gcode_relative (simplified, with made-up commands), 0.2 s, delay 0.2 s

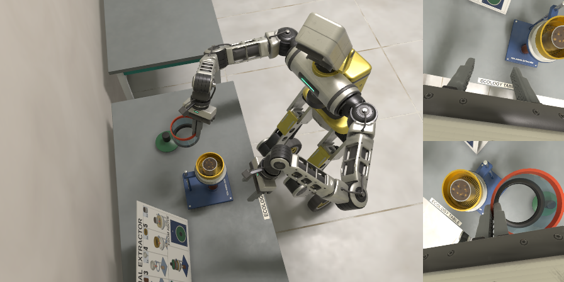R 566 -63 287, 33 21 -92, 53 -85 0, 4. L 524 216 270, 42 -15 -90, -34 -94 0, 64. Base. Camera 839 631 1482, -22 -46 -86, -86 52 -6

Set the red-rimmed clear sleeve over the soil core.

T1 G91 G1 X-8.0 Y44.8 Z2.9 A0.1 B-0.3 C2.3 S0.0
